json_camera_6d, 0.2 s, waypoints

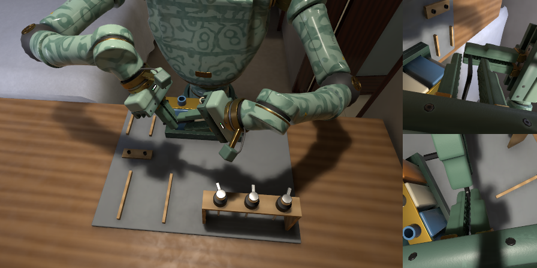R -67 -28 623, 48 64 59, -35 76 -54, 5. L -35 -29 602, -80 6 59, -47 -66 -58, 22. Base. Camera 695, -1 -58 -82
{"right": {"position": [-0.067, -0.028, 0.623], "rotation": [0.803, -0.052, -0.594, -0.352, 0.763, -0.542], "gripper": 0.005}, "left": {"position": [-0.035, -0.029, 0.602], "rotation": [-0.357, 0.750, -0.557, -0.474, -0.659, -0.583], "gripper": 0.022}, "base": [0.000, 0.000, 0.000]}

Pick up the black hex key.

{"right": {"position": [-0.067, -0.028, 0.623], "rotation": [0.802, -0.052, -0.595, -0.352, 0.763, -0.542], "gripper": 0.000}, "left": {"position": [-0.035, -0.028, 0.602], "rotation": [-0.357, 0.750, -0.557, -0.474, -0.659, -0.583], "gripper": 0.000}, "base": [0.000, 0.000, 0.000]}
